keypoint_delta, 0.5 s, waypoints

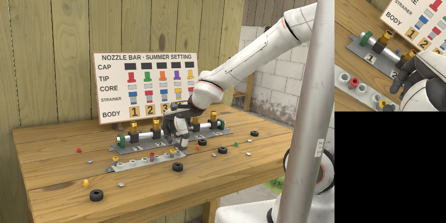R 44 417 961, -3 100 6, -50 -6 86, 12, tips 24 43 155, 24 91 157, 9 61 105, -14 57 94, -30 55 85. Base. Camera 467, 1 29 96, 100 -5 0

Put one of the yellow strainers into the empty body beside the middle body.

R499532500496499508503500495t501505500i501495500m500500500r500501500l500500500 B500500500
